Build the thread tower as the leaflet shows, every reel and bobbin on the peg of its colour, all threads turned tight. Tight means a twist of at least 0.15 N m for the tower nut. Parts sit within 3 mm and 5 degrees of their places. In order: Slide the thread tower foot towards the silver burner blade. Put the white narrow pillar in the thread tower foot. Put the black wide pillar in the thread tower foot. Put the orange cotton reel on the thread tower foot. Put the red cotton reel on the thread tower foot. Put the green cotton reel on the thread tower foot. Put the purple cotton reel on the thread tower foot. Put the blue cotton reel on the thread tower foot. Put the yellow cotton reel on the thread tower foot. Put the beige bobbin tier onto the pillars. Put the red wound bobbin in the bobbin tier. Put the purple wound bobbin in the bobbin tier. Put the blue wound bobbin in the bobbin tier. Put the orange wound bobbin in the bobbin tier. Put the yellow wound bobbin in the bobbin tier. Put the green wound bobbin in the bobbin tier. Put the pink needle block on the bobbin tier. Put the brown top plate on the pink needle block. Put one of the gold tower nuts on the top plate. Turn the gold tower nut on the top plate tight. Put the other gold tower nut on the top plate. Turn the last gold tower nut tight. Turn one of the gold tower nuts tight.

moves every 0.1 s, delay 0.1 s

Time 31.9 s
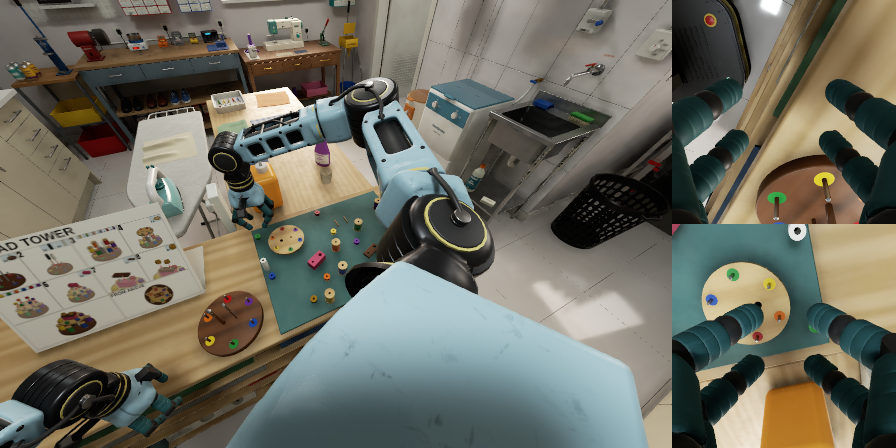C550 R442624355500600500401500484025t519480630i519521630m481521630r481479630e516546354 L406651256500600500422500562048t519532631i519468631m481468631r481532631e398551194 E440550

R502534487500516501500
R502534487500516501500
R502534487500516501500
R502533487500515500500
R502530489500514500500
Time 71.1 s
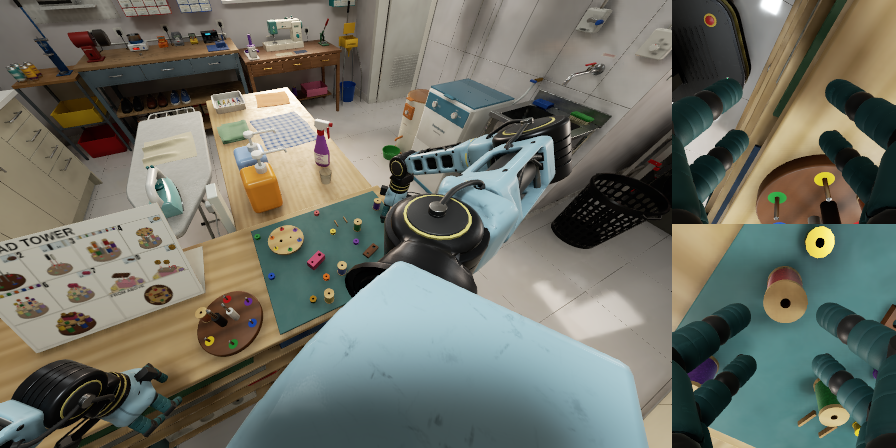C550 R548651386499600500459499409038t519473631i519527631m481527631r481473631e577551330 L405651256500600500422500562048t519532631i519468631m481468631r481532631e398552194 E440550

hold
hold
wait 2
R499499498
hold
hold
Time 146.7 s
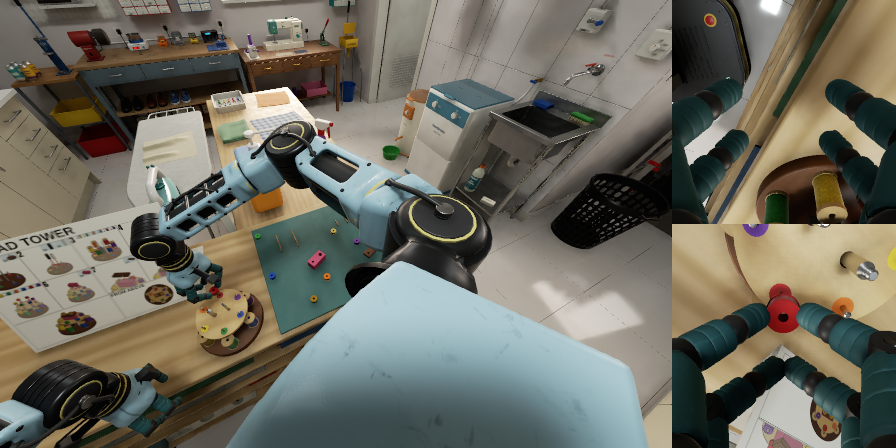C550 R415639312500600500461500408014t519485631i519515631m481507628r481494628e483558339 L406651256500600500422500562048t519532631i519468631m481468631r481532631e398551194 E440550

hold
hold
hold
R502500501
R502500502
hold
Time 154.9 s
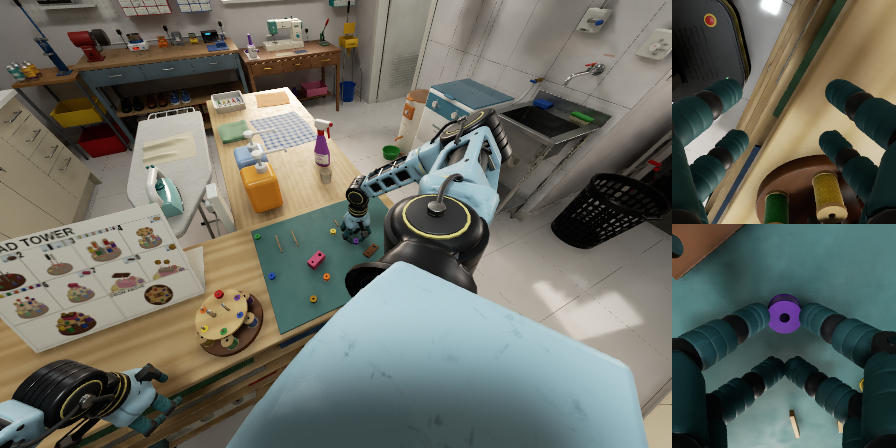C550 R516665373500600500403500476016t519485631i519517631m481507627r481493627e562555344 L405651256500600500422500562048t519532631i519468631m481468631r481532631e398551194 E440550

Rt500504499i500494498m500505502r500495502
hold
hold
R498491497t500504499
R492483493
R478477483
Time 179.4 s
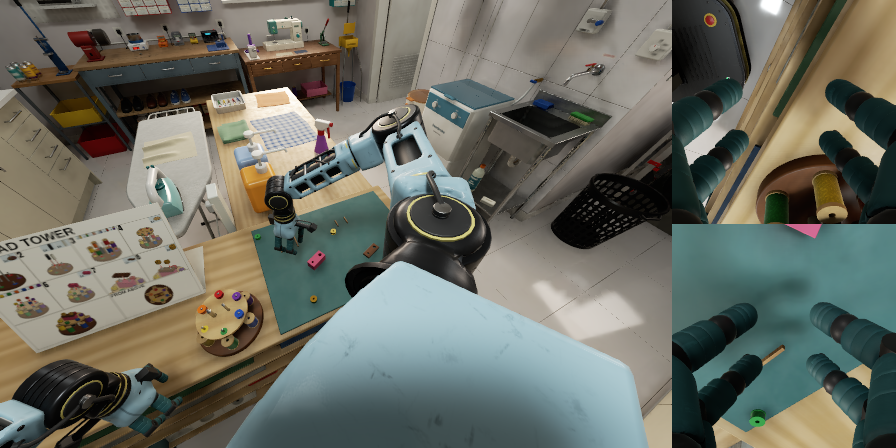C550 R465650356499600499475499403030t519477631i519523631m481523631r481477631e531557354 L406651256500600500422500562048t519532631i519468631m481468631r481532631e398551194 E440550

R551515543501483500500
R550515543501483500500
R549515542501484500500
R541512535500487499500
R532509527501490499500
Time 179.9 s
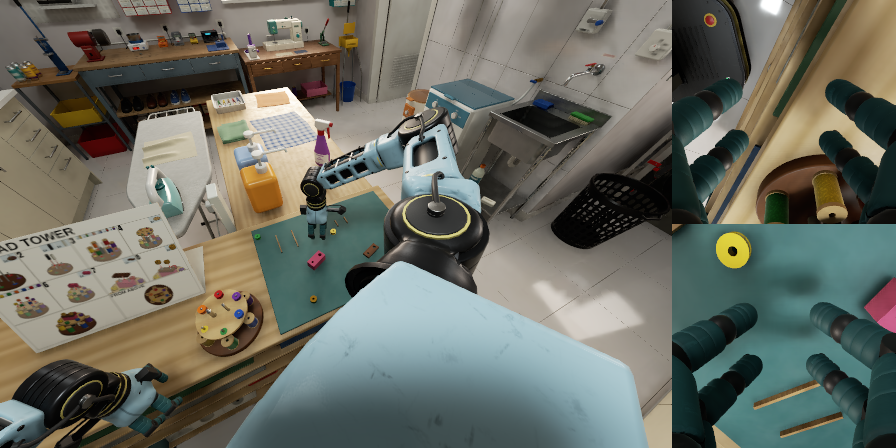C550 R485657374499600499498499400030t519477631i519523631m481523631r481477631e544558351 L406651256500600500422500562048t519532631i519468631m481468631r481532631e398551194 E440550

R518504516
R509501507501497500500
hold
hold
hold
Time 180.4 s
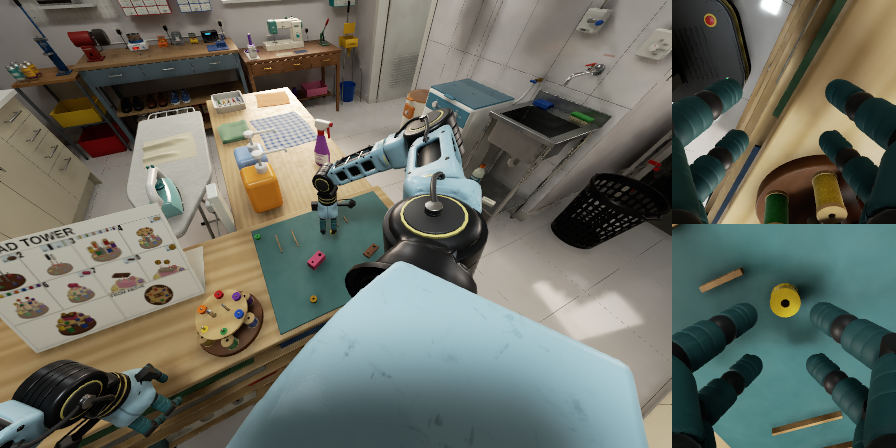C550 R492659380500600500505500400030t519477631i519523631m481523631r481477631e546558351 L405651256500600500422500562048t519532631i519468631m481468631r481532631e398551194 E440550

hold
hold
R500499498
R499499497
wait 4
R500505499
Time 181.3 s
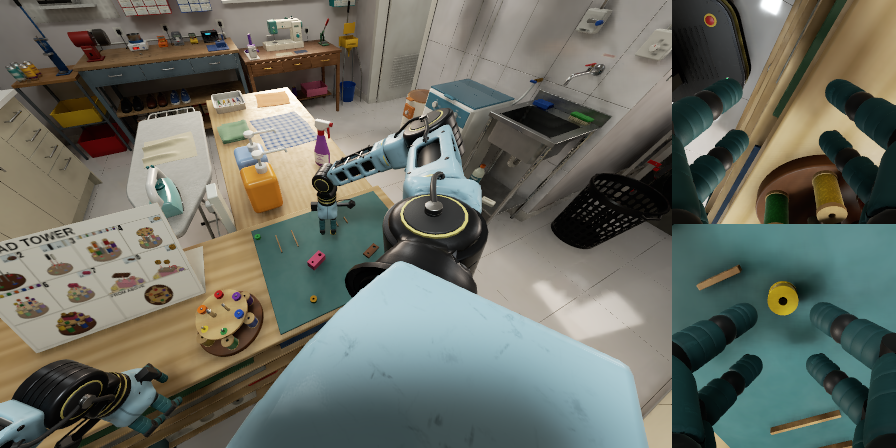C550 R491659379500600500505500400030t519477631i519523631m481523631r481477631e546558351 L406651256500600500422500562048t519532631i519468631m481468631r481532631e398551194 E440550

R500511499
R500515499
R500515499
R500510498
hold
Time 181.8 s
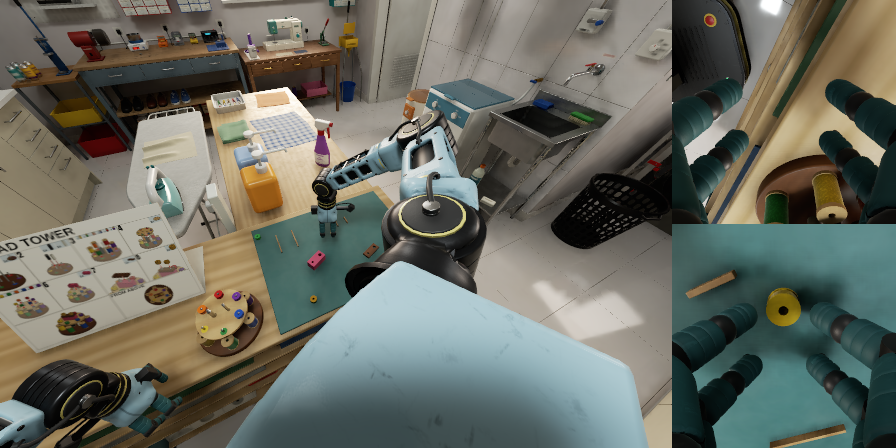C550 R491664380500600500505500400030t519477631i519523631m481523631r481477631e544559351 L406651256500600500422500562048t519532631i519468631m481468631r481532631e398551194 E440550

hold
Rt500505500i500494500m500495500r500504500
hold
Rt500505500i500494500m500495500r500504500
Rt500505500i500495500m500495500r500504500
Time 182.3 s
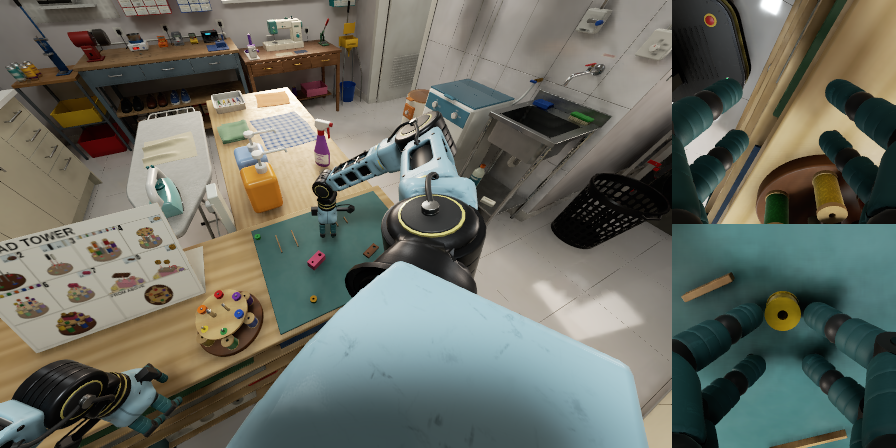C550 R491665379500600500505500400022t519481631i519519631m481519631r481480631e543560351 L405651256500600500422500562048t519532631i519468631m481468631r481532631e398551194 E440550

Rt500504500m500496500r500504500
Rt500499500i500499499r500504500
Rt500503499i500493498m500496499r500503499
Rt500506497i500488495m500492496r500507497
Rt500510496i500486494m500489495r500510495
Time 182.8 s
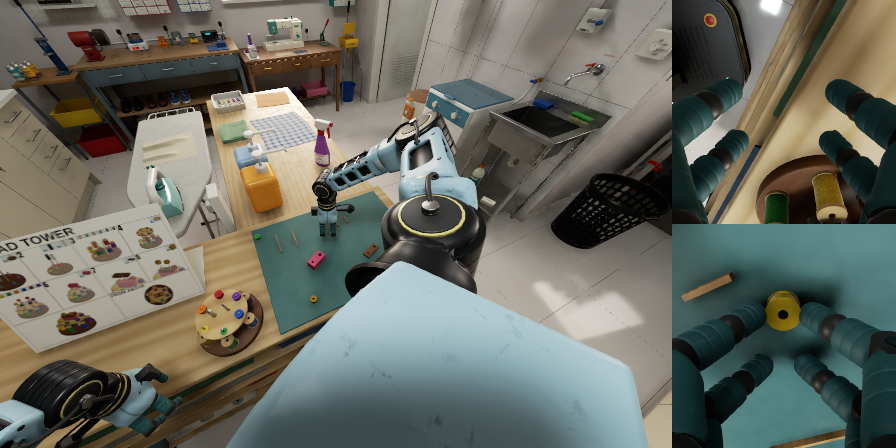C550 R491665379500600500505500400017t519483631i519516631m481514631r481485630e543560351 L406651256500600500422500562048t519532631i519468631m481468631r481532631e398551194 E440550

Ri500487495r500509497
Rt500509497i500487495r500506498
Rm500497499
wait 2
R497491496500499500500
R492482490500498500500
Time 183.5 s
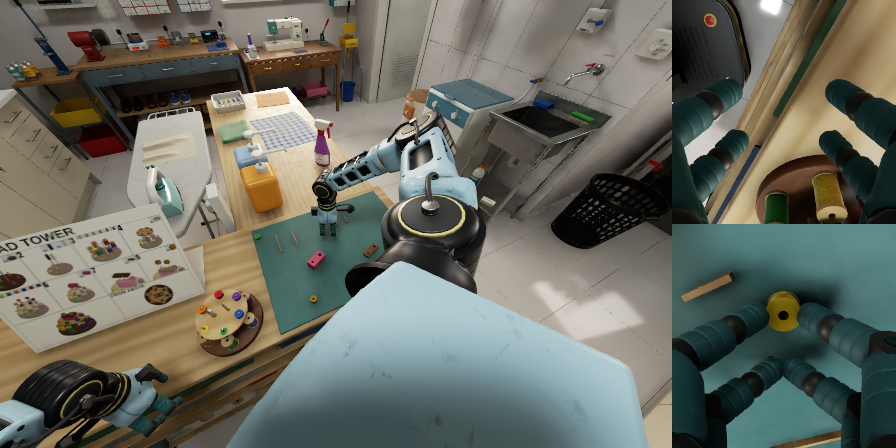C550 R491665379500600500505500400015t519484630i519515631m481506627r481493627e543560351 L406651256500600500422500562048t519532631i519468631m481468631r481532631e398551194 E440550

R480474478500495500500
R468472465500491500500e495491503
R458473455500489500500e487494504
R454476450500488499500e478496506
R453478449500488499500e474498506
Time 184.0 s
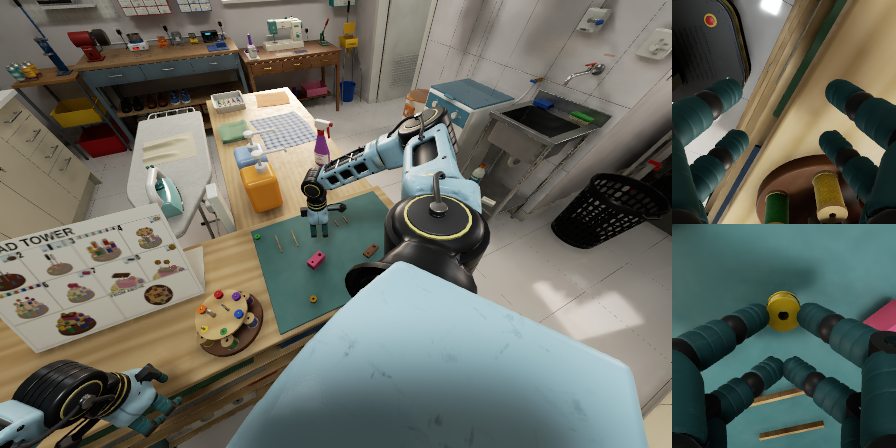C550 R482656370499600500514500401015t519484630i519515631m481506627r481493627e543557352 L405651256500600500422500562048t519532631i519468631m481468631r481532631e398551194 E440550

R453479448500487500500e468499506
R453479448499487500500t500506498i500488496m500499500r500501500e464500505
R453480448499487500500i500490497m500501501r500499501e458499504
R453480448499488500500t500503500i500494499m500504502r500495502e453499502
R452480448500488500500i500494498e450498500
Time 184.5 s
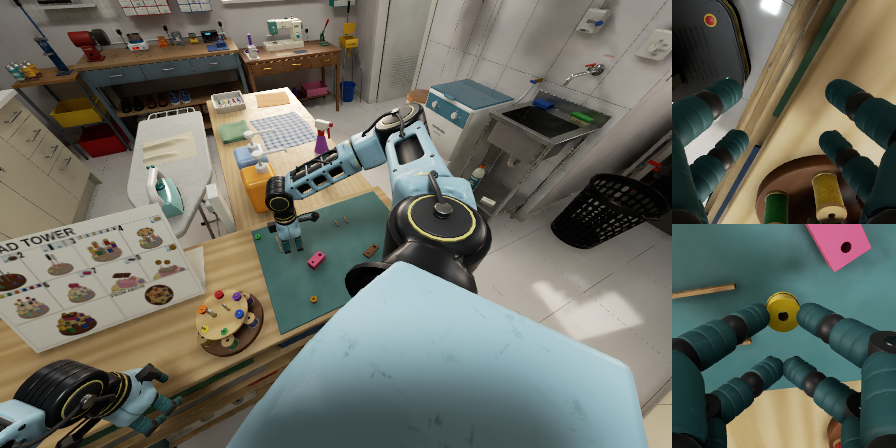C550 R463648350500600500531500405015t519484630i519515631m481507628r481492628e531557354 L406652256500600500422500562048t519532631i519468631m481468631r481532631e398551194 E440550

R452479448500487501500e449497497
R452479448500487501500e448496494
R453479448499487501500
R454479447499487500500t500505498r500501500
R454479447500487500500t500506498i500492497m500499499r500502499
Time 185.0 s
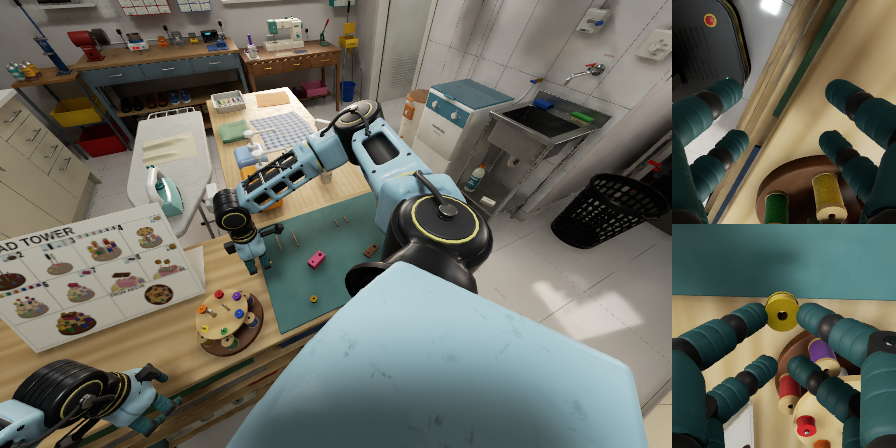C550 R443639329500600500548500412016t519483631i519515631m481510629r481488629e510555353 L406651256500600500422501562048t519532631i519468631m481468631r481532631e398551194 E440550

R455479447500487500500t500504498i500494498m500501500r500500499
R456479446500487501500r500499500e447494474
R457479445499487501500
R461478443500487501500
R466481442500487500500t500505499i500493498m500499500r500501500
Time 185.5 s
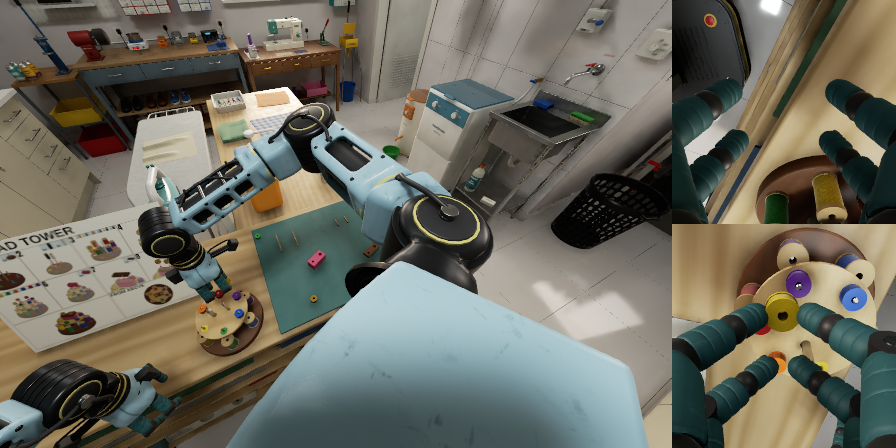C550 R425630307501600500563500422016t519484631i519515631m481510629r481488629e488553343 L406651256500600500422501562048t519532631i519468631m481468631r481532631e398551194 E440550

R476500447500488501500i500492497m500498499r500502499
R485521455499490501500t500504499i500494498m500500501r500500501
R493535470499493501500t500505499i500493498m500499500r500501500
R498536484t500506498i500491497m500498499r500502499e490518486
R501526495t500507497i500490496m500497498r500503498e496511493
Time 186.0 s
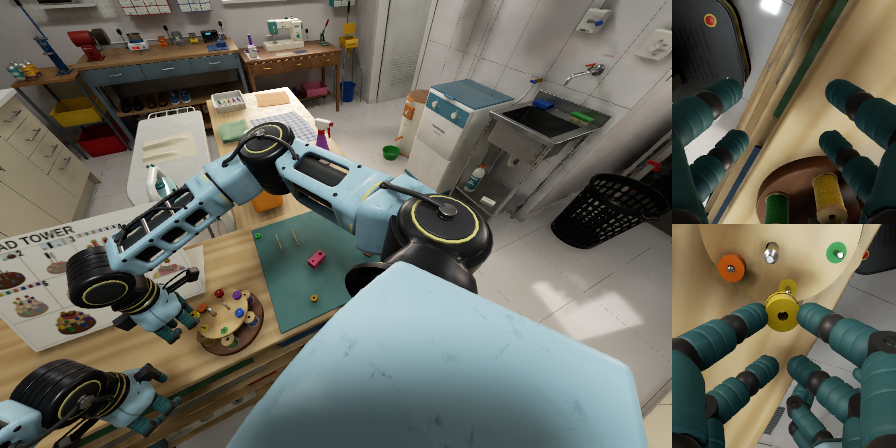C550 R414632288501600500575500433015t519484631i519515631m481510629r481489629e474556331 L406651256500600500422500562048t519532631i519468631m481468631r481532631e399551194 E440550

Rt500507497i500488496m500496498r500504498
Rt500508497i500487495m500496498r500504498
Rt500505499i500491497m500501501r500499501
Rt500503499i500494498m500504502r500496502
hold
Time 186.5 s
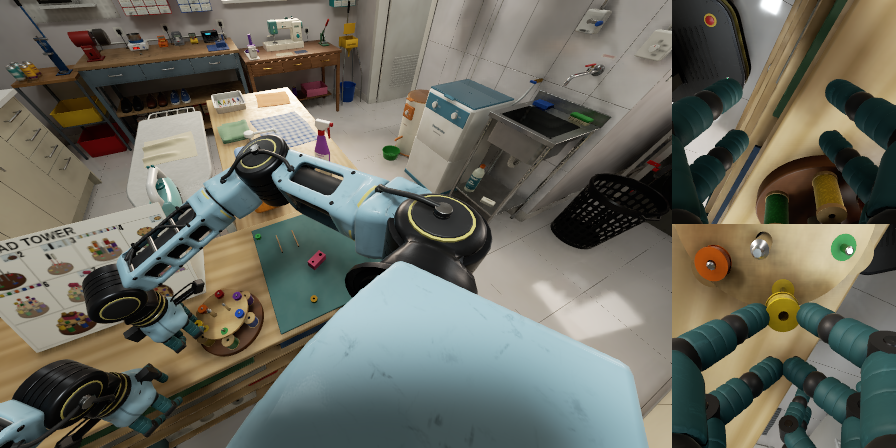C550 R414639286500600500575500434015t519484631i519515631m481507627r481492628e473559329 L406651256500600500422500562048t519532631i519468631m481468631r481532631e399551194 E440550

hold
hold
R502500501
hold
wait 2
R502504500
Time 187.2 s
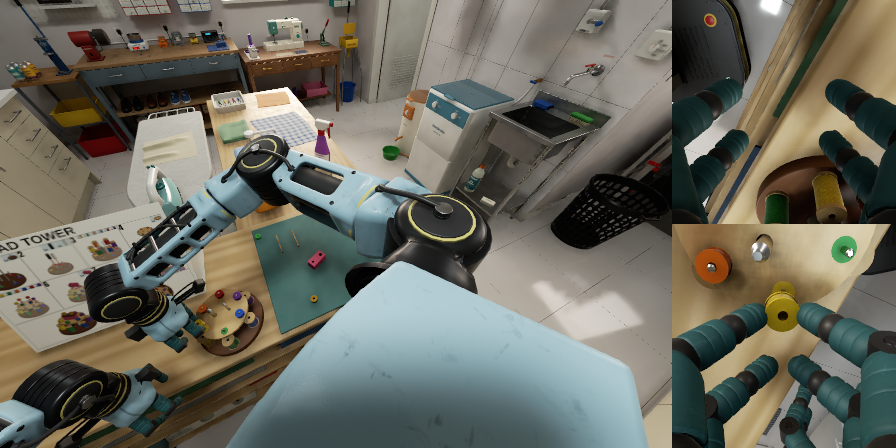C550 R414639286500600500575500434016t519483631i519515631m481510629r481488629e473559329 L406651256501600500422500562048t519532631i519468631m481468631r481532631e399551194 E440550

R503509500501500500500
R503513500
R502513500
R501513500
R501513500
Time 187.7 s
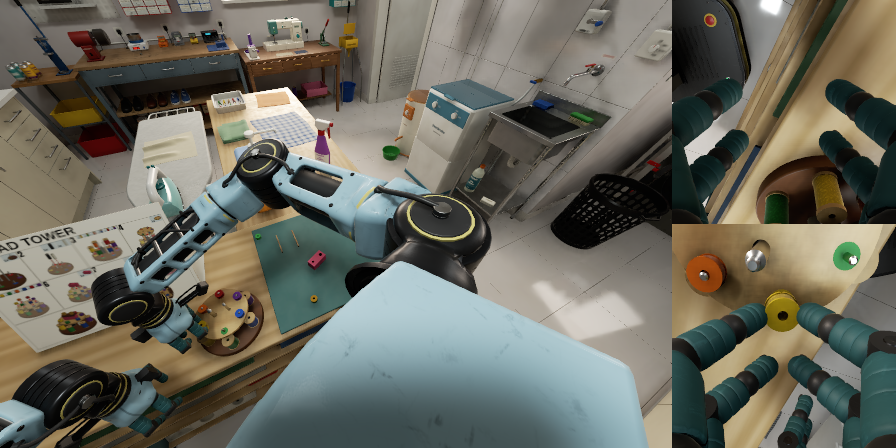C550 R415643287500600500575500434016t519483631i519515631m481510629r481488629e473561329 L406651256501600500422500562048t519532631i519468631m481468631r481532631e399551194 E440550

hold
R501505500
hold
R502500500
hold
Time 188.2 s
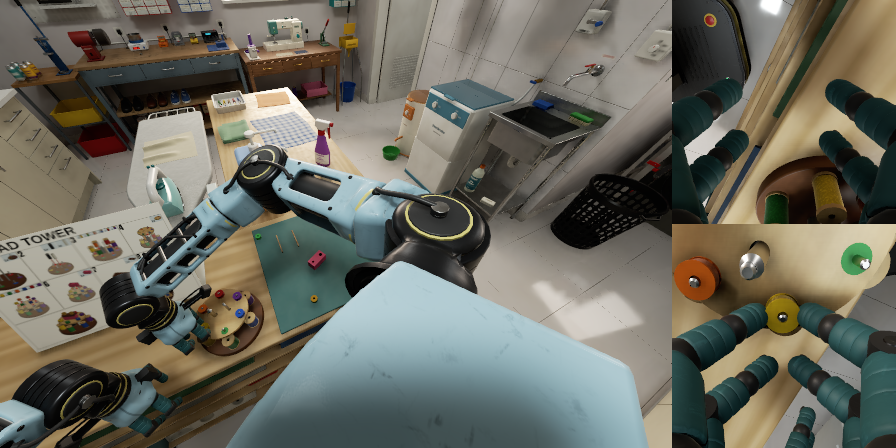C550 R415646287500600500575500434015t519484631i519515631m481510629r481488629e473563328 L406651256501600500422500562048t519532631i519468631m481468631r481532631e399551194 E440550

hold
Rt500502499i500497499
Rt501500500i500501500
Rt500498500i500502500m500502500r500498500
Rt500496500i500504500m500505500r500495500
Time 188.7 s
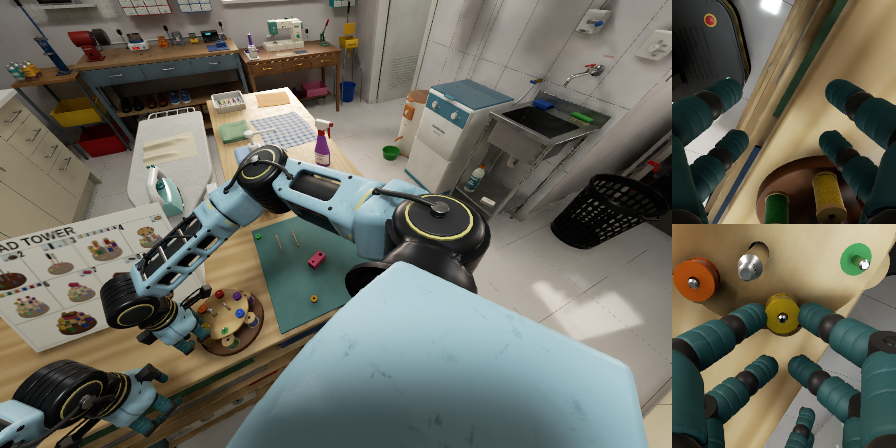C550 R415646286500600500575500434017t519483631i519516631m481510629r481488629e473563328 L406651256501600500422500562048t519532631i519468631m481468631r481532631e399551194 E440550

Rt499493500i500507500m500510501r500492501
R501497500t500496500i500506500m500510501r500492501
R501488500i500504500m500508501r500493501
R501476499
R501461499
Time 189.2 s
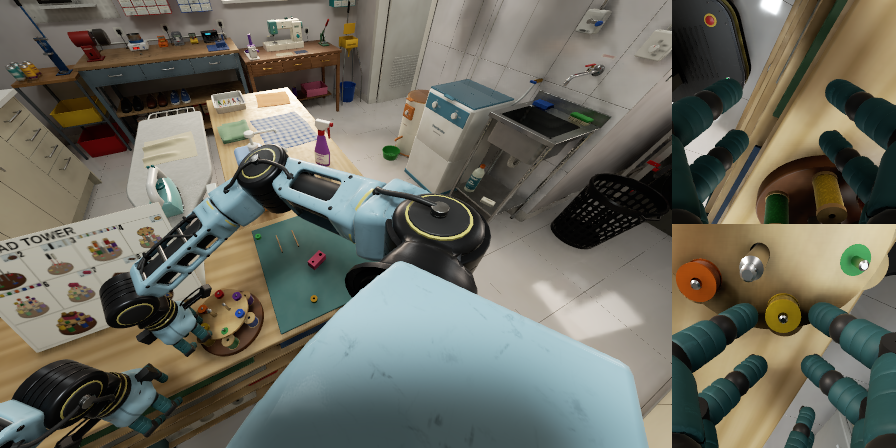C550 R415645287500600500575500434029t519477631i519523631m481520630r481480630e473563328 L406651256501600500422500562048t519532631i519468631m481468631r481532631e399551194 E440550

R502452501500502500500e502476507
R503455510500512500500m500501501e507476511
R505466520500524500500e510482513
R506483529500534500500e515491516
R508496533500539499500e515498515
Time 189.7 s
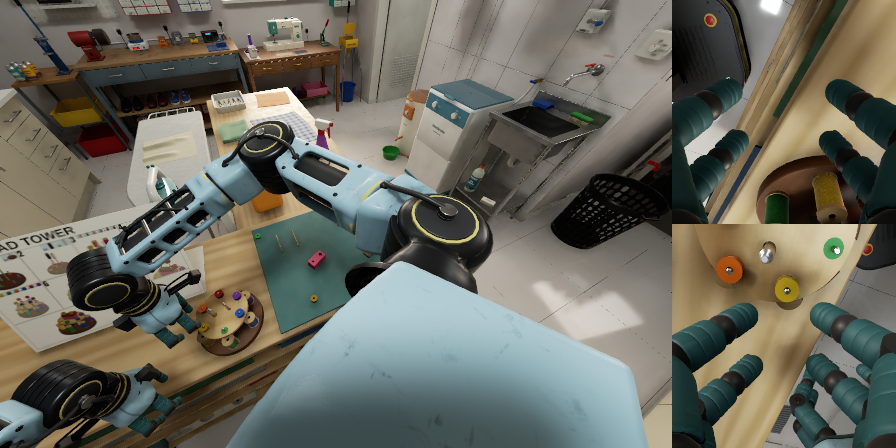C550 R415629289500600501568501426030t519477631i519523631m481523631r481478631e475554333 L406651256501600500422500562048t519532631i519468631m481468631r481532631e399551194 E440550

R508506535500541500500e515502514
R508510535500541500500
R508512534500541500500
R508513534500541500500
R508513534500542500500
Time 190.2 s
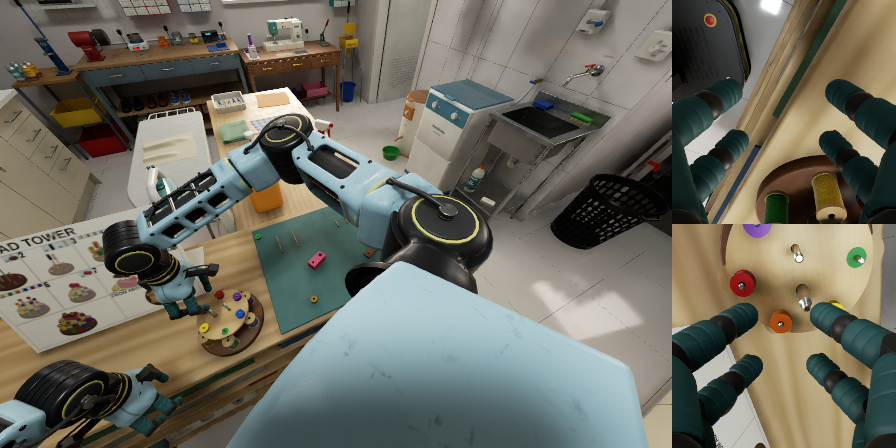C550 R418631303500600500517500402030t519477631i519523631m481523631r481478631e482555339 L406652256501600500422500562048t519532631i519468631m481468631r481532631e399552194 E440550

R508513535500542500500
R508513535500541500500e513503509
R508513534500541500500e513505508
R508513534500541500500e511504507
R508513534501542500500
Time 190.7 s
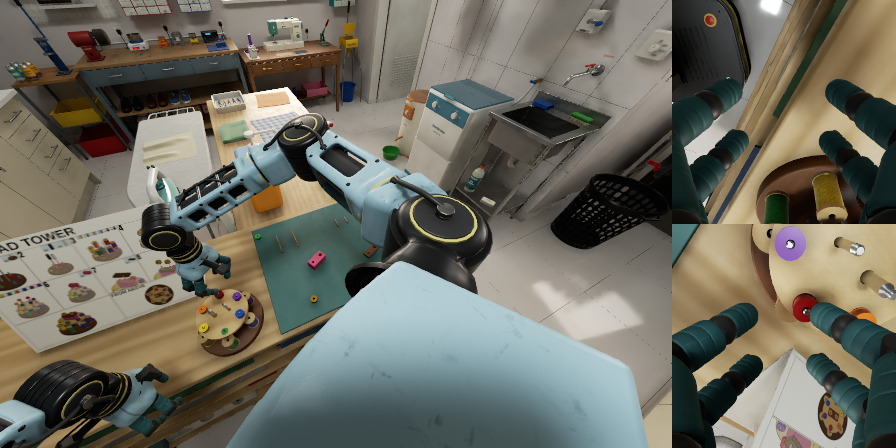C550 R420636317500600500459500409030t519477631i519523631m481523631r481478631e488557343 L406652256500600500422500562048t519532631i519468631m481468631r481532631e398551194 E440550

R508513534501542500500
R508513534500541500500
R508513534500541500500
R508513534500541500500
R508513534501542500500
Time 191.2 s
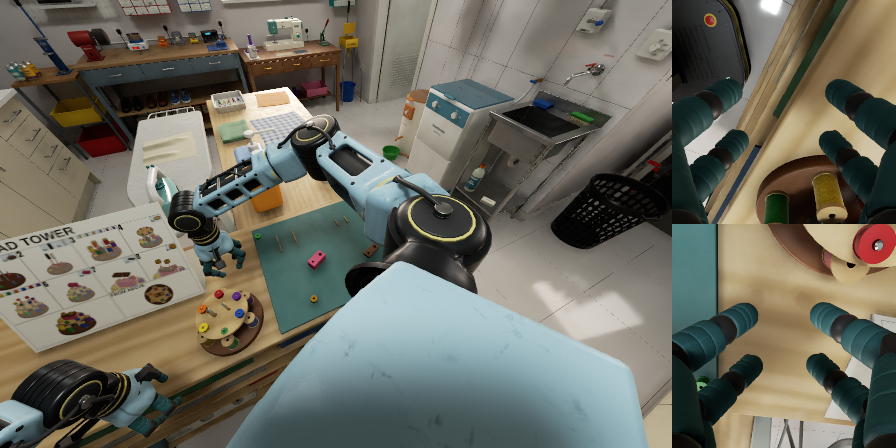C550 R423642332500600499415500447030t519477631i519523631m481523631r481478631e493559346 L406651256500600500422500562048t519532631i519468631m481468631r481532631e398551194 E440550

R508513534501541500500e504505501
R508513534501541500500
R507512534500541500500
R508513533500541500500
R508513533500542500500
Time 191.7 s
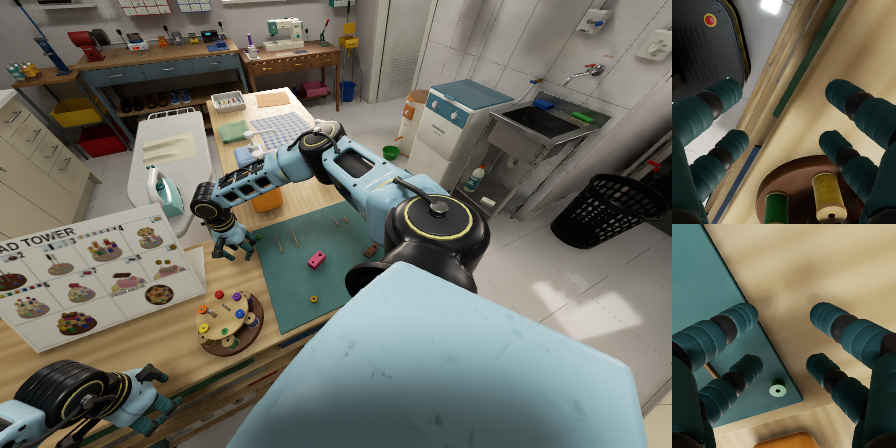C550 R426648346501600499400501504030t519477631i519523631m481523631r481478631e496562347 L406652256500600500422500562048t519532631i519468631m481468631r481532631e398551194 E440550

R508512534501542501500
R508512534501541500500
R508512534501541500500e496507496
R508513533501541500500e493508495
R507513533501541500500e491509493
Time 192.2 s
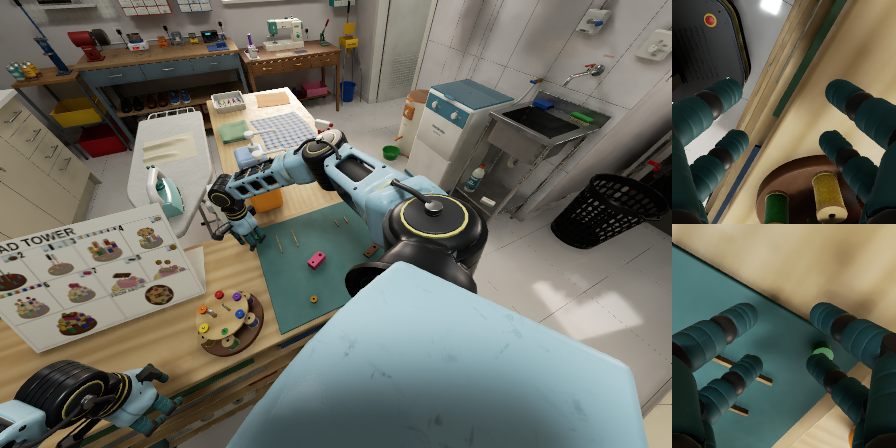C550 R429654360501600499419501559030t519477631i519523631m481523631r481478631e497566346 L406652256500600500422500562048t519532631i519468631m481468631r481532631e398551194 E440550

R507512533501540500500
R507511529501536500500
R506508523501530501500
R504505515501519501500
hold
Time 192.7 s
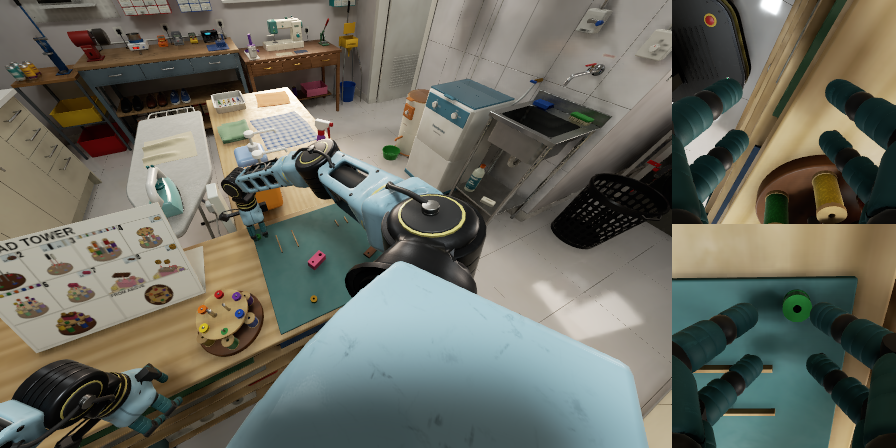C550 R431658373500600499461501592030t519477631i519523631m481523631r481478631e494570344 L406651256500600500422500562048t519532631i519468631m481468631r481532631e398551194 E440550

R501500501
hold
hold
R501499498500500500500
hold
R502504497
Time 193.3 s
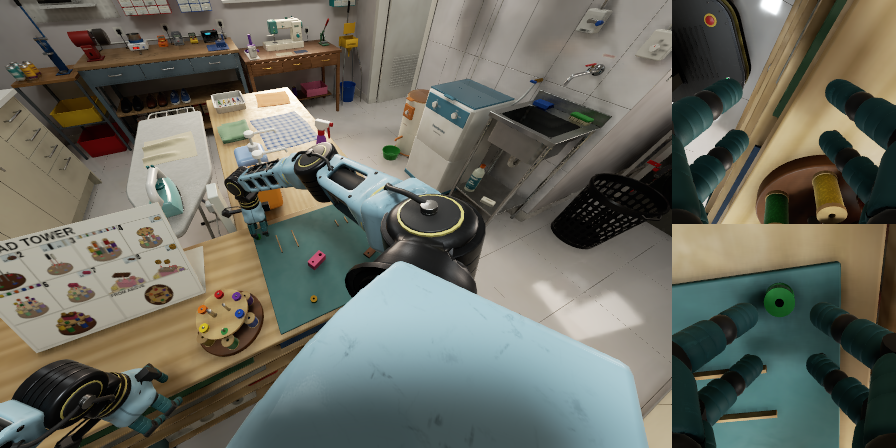C550 R431659375500600500469500595030t519477631i519523631m481523631r481478631e493571343 L406651256500600500422500562048t519532631i519468631m481468631r481532631e398551194 E440550

R502509496501500499500
R502513496
R501514496
R501510497
hold
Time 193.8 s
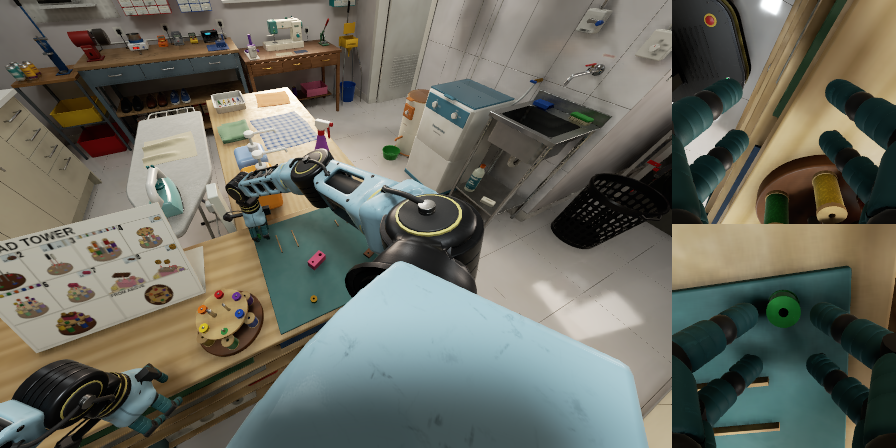C550 R431664375501600500469500595030t519477631i519523631m481523631r481478631e492573341 L406651256500600500422500562048t519532631i519468631m481468631r481532631e398551194 E440550

hold
Rt500504501i500494500m500494500r500504501
hold
Rt500505500m500494500r500504500
Rt500506500i500494500m500495500r500505500
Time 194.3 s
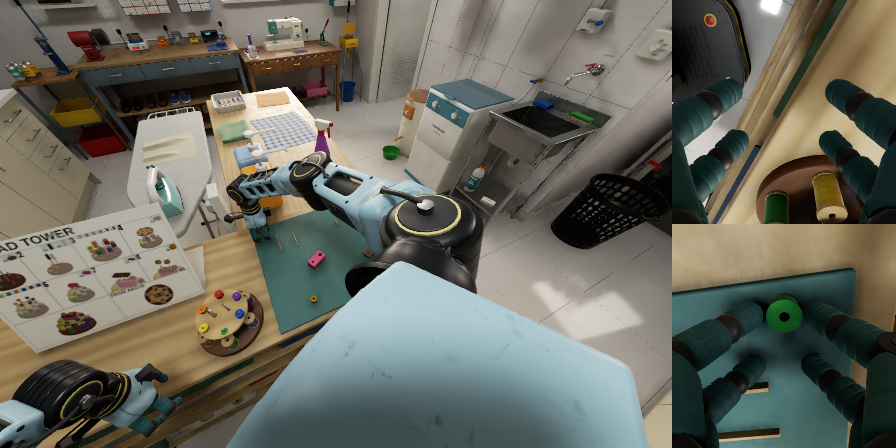C550 R432665375501600500469500595022t519481632i519519631m481518631r481480631e491574340 L406651256500600500422500562048t519532631i519468631m481468631r481532631e398551194 E440550

Rt500503499i500496499m500496499r500504499
Rt500506498i500492497m500492497r500508497
Rt500508496i500487494m500489495r500511495
Rt500508497i500487495m500489496r500511496
Rt500509497i500487495m500492497
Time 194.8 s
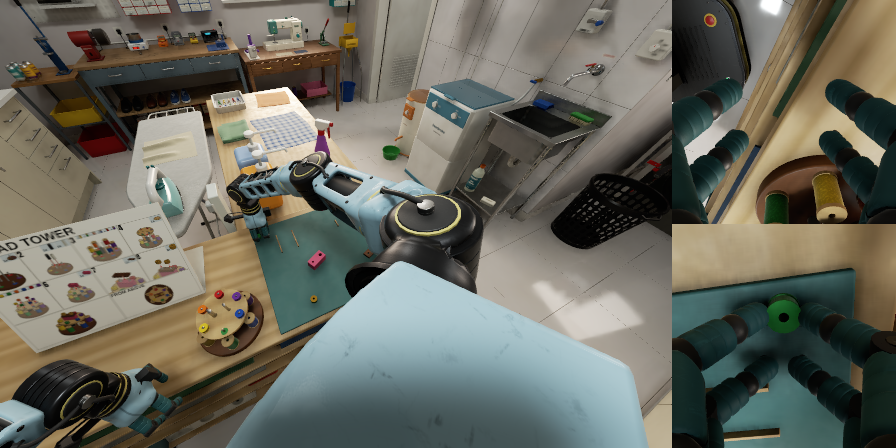C550 R432665375501600500469500595015t519484631i519516631m481508628r481490628e491574340 L406651256500600500422500562048t519532631i519468631m481468631r481532631e398551194 E440550

hold
hold
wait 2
R501498497
hold
R501498497
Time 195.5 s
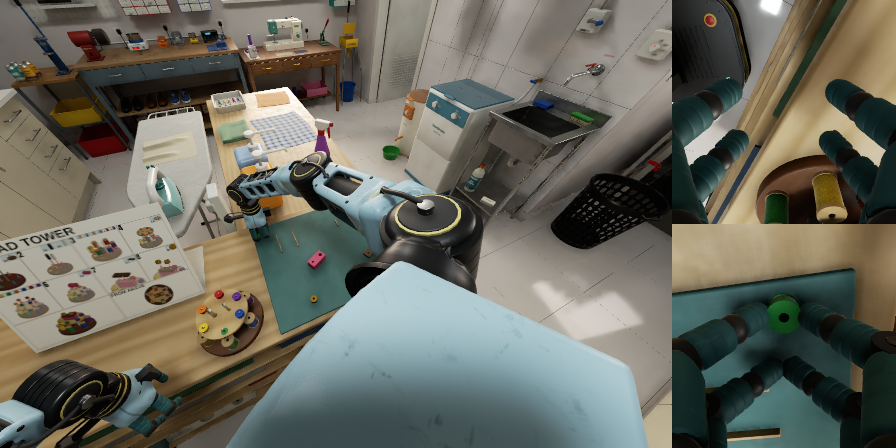C550 R431665375501600500469500595015t519485631i519516631m481506628r481493628e491574341 L406651256500600500422500562048t519532631i519468631m481468631r481532631e398551194 E440550

hold
hold
R501489495500501500500
R501480488500502500500
R502471472500506500500
R503467455500509500500e524472519
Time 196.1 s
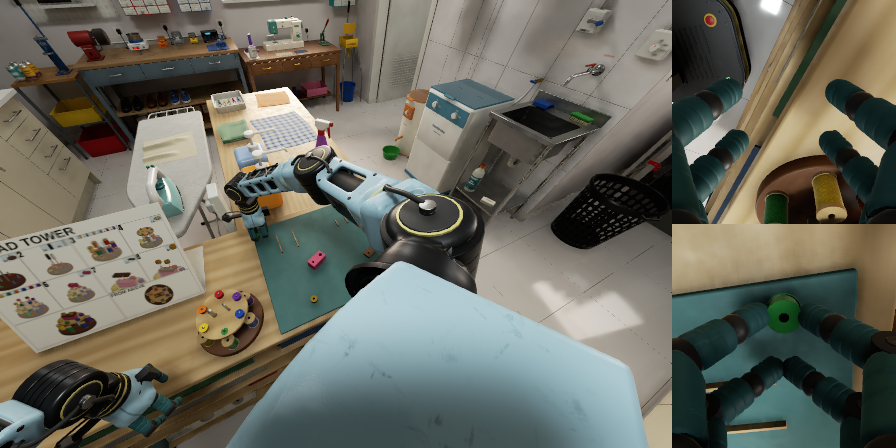C550 R431661372501600500470500596015t519485631i519516631m481506628r481493628e493572342 L406651256501600500422501562048t519532631i519468631m481468631r481532631e399551194 E440550

R503467441500512500500e521472516
R504468435499514500500e516476512
R503470432499514500500e508480507
R503471432499514500500
R503472432499514499500
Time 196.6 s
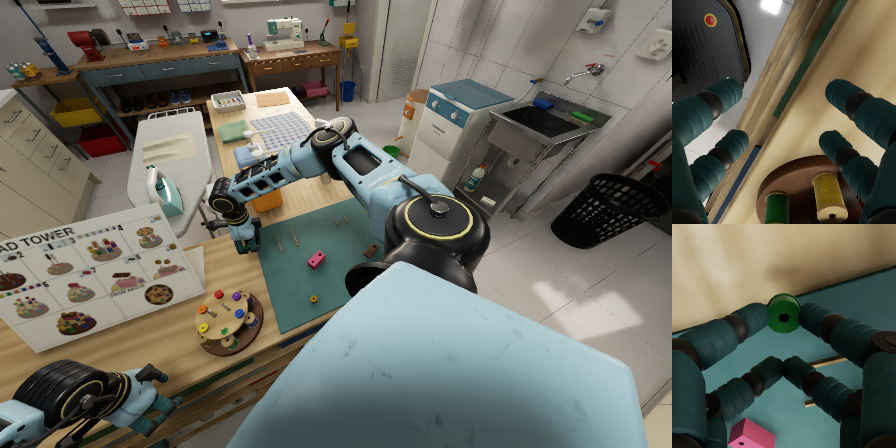C550 R432649349500600501487499599015t519485631i519516631m481506628r481493628e502562349 L406652256501600500422501562048t519532631i519468631m481468631r481532631e398551194 E440550

R503473432499514500500
R503472432499515500500
R503472432499515500500e487490496
R502472432499514499500e480489493
R502473432499514499500
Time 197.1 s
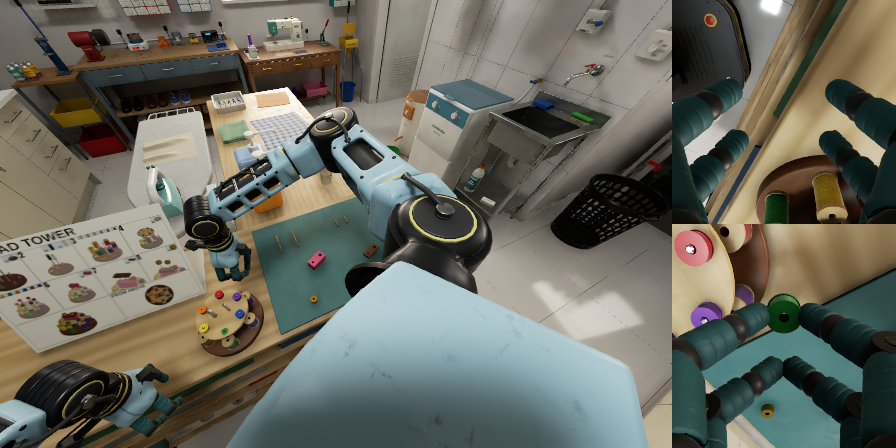C550 R433638322499600500507500600015t519485631i519516631m481506628r481493628e501557350 L406652256500600500422501562048t519532631i519468631m481468631r481532631e398551194 E440550

R502475432500514499500
R502480431500515500500
R503495434500514500500
R503512440499513500500
R503525457e475515482
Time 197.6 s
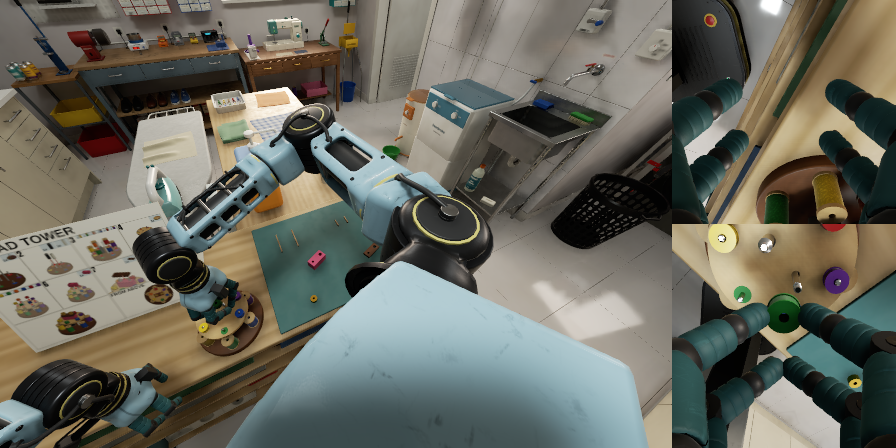C550 R434630295500600501527499596015t519485631i519516631m481506628r481493628e490553345 L406651256500600500422501562048t519532631i519468631m481468631r481532631e398551194 E440550

R502528475499505500500e484515487
R501521490e492509493
R502512497
hold
hold
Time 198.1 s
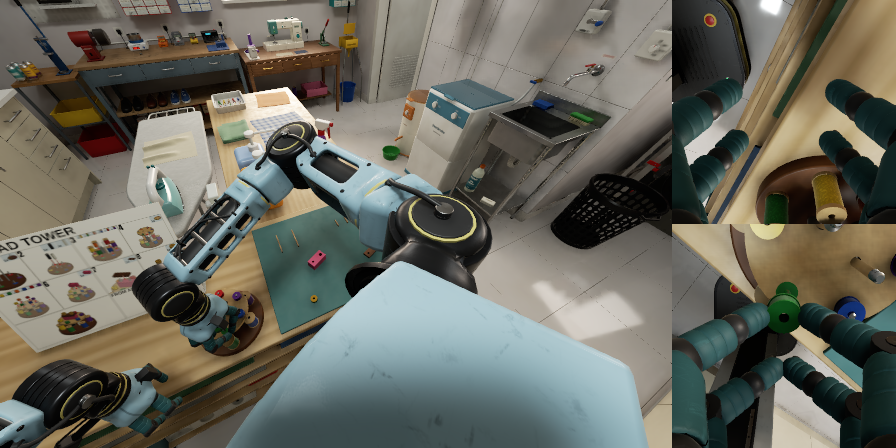C550 R434639287500600500533500594015t519485631i519516631m481506628r481493628e483558340 L406651256501600500422500562048t519532631i519468631m481468631r481532631e399551194 E440550

R501500499
hold
R500502500
R501507501
R501512502
R502514501
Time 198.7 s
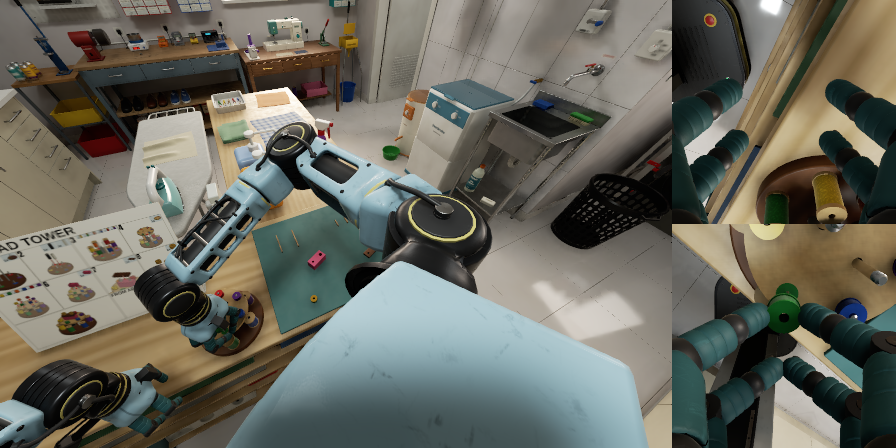C550 R434640287500600500533500594015t519485631i519516631m481506628r481493628e483559340 L406651256501600500422500562048t519532631i519468631m481468631r481532631e399551194 E440550

R501514500
R501514500
R501511499
R501507499
R501503500
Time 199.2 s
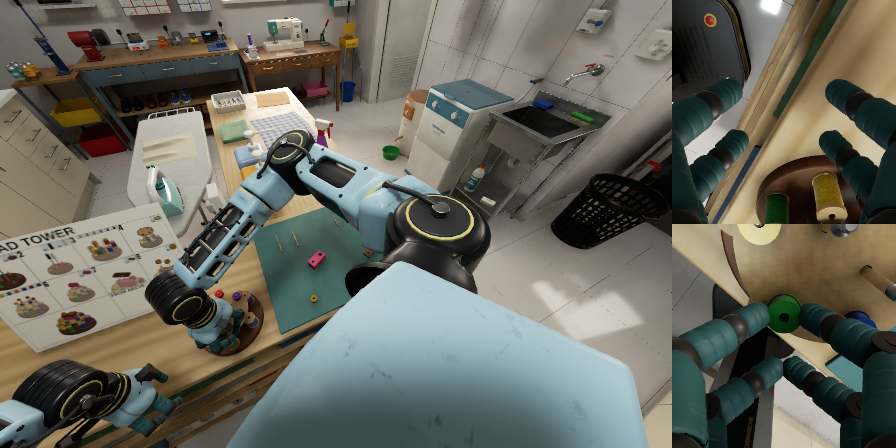C550 R434645287500600500533500594015t519485631i519516631m481506628r481493628e483562339 L406651256500600500422500562048t519532631i519468631m481468631r481532631e398551194 E440550

hold
hold
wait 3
R501500500
hold
hold
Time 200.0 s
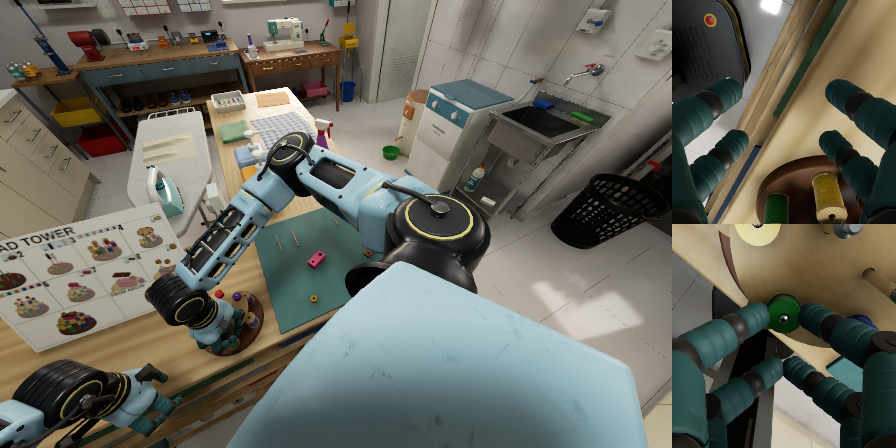C550 R434646287500600500533500594015t519485631i519516631m481506628r481493628e483563339 L406651256501600500422500562048t519532631i519468631m481468631r481532631e398551194 E440550

R501500500t500504499i500493498m500498500r500502500
Rt500501500i500501500m500499500r500499500
Rt500498500i500502500m500502500r500498500
Rt500496500i500504500m500504500r500496500
Rt500494500i500505500m500510501r500492501
